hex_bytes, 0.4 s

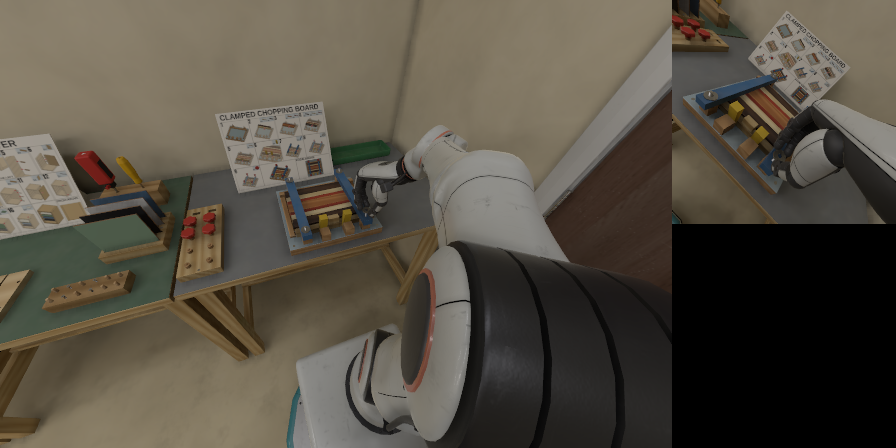R 100 479 519, -6 100 3, -55 -6 83, 18, tips 22 46 176, 34 87 178, 8 84 178, -14 61 79, -31 59 72. Base. Head -19 47. Camera 595, 0 73 68, 100 0 0

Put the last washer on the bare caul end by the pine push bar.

7ED7FE8817C7820802F97800800800800800800800800800800800800800800800800800800800800
